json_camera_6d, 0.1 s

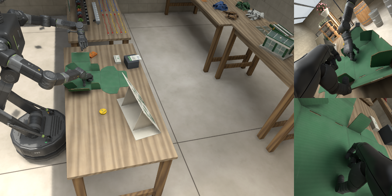R -507 -123 1966, -7 71 70, 27 -66 70, 29, tips 14 16 107, 16 78 108, 6 44 75, -10 40 66, -21 39 60. L -559 -404 2016, 6 94 34, -29 -31 91, 28, tips 16 -17 107, 16 -77 107, 6 -44 74, -10 -40 66, -22 -39 59. Base. Camera 1324, 9 -71 -70
{"right": {"position": [-0.507, -0.123, 1.966], "rotation": [-0.960, -0.239, 0.142, 0.268, -0.660, 0.702], "gripper": 0.029, "thumb": [0.014, 0.016, 0.107], "index": [0.016, 0.078, 0.108], "middle": [0.006, 0.044, 0.075], "ring": [-0.010, 0.040, 0.066], "little": [-0.021, 0.039, 0.060]}, "left": {"position": [-0.559, -0.404, 2.016], "rotation": [-0.957, 0.150, -0.250, -0.286, -0.312, 0.906], "gripper": 0.028, "thumb": [0.016, -0.017, 0.107], "index": [0.016, -0.077, 0.107], "middle": [0.006, -0.044, 0.074], "ring": [-0.010, -0.040, 0.066], "little": [-0.022, -0.039, 0.059]}, "base": [0.000, 0.000, 0.000]}

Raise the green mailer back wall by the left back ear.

{"right": {"position": [-0.511, -0.111, 1.974], "rotation": [-0.961, -0.243, 0.133, 0.264, -0.655, 0.708], "gripper": 0.030, "thumb": [0.014, 0.017, 0.109], "index": [0.015, 0.080, 0.110], "middle": [0.006, 0.044, 0.074], "ring": [-0.010, 0.040, 0.066], "little": [-0.021, 0.039, 0.060]}, "left": {"position": [-0.512, -0.399, 2.029], "rotation": [-0.963, 0.182, -0.200, -0.259, -0.410, 0.875], "gripper": 0.020, "thumb": [0.016, -0.021, 0.107], "index": [0.016, -0.075, 0.107], "middle": [0.006, -0.043, 0.074], "ring": [-0.010, -0.040, 0.066], "little": [-0.021, -0.039, 0.060]}, "base": [0.000, 0.000, -0.001]}
